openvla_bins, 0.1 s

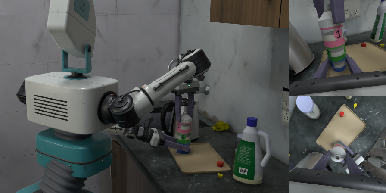R 179 95 1711, -1 97 23, -77 14 -62, 62. L 186 229 1741, 95 29 14, 7 23 -97, 62. Base. Camera 657, 1 -97 -23

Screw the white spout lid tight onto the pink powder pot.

128 128 128 128 118 125 107 128 128 127 127 131 129 107 128 128 128
